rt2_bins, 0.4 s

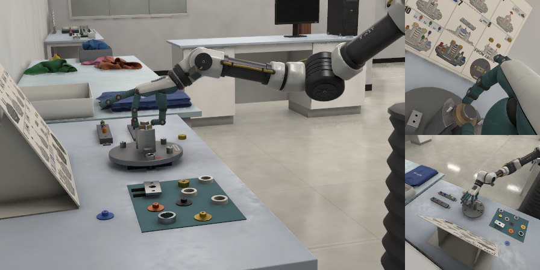R 588 -556 101, 33 1 -94, 94 -13 33, 74, tips 16 16 107, 22 57 126, 4 153 102, -18 145 98, -38 123 85. Base. Camera 746 770 407, -23 -94 -25, -97 24 -2

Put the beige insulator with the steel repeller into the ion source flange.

0 128 128 125 128 128 128 98 128 128 128 128 128 128 128 128 128 128 128 128 128 128 128 128 128 128
